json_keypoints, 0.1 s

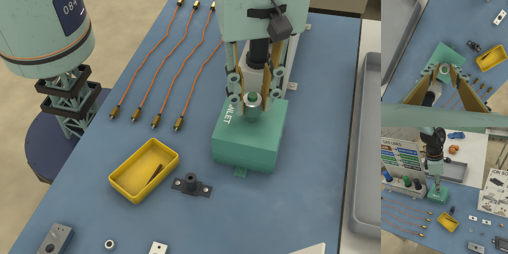R 706 -307 128, 0 0 -100, -91 -41 0, 37. Camera 785 -800 646, -25 59 -76, 95 30 -7
{"arm": {"points": [706.1, -306.6, 248.0, 732.0, -294.8, 128.0, 680.2, -318.2, 128.0]}}

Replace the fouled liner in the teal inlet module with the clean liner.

{"arm": {"points": [706.1, -306.5, 247.5, 727.9, -296.7, 127.5, 684.3, -316.3, 127.5]}}
